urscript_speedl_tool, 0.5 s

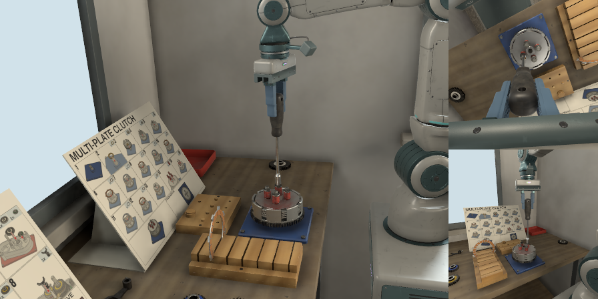R 105 292 1021, 1 100 0, -58 0 -81, 31. Base. Camera 1402, -2 35 94, 100 6 0

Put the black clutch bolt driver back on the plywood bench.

speedl(in_tool([-0.003, 0.000, -0.031, 0.02, 0.00, 0.18]), a=5)
rq_move(255)
set_base([0.000, 0.000, 0.000])
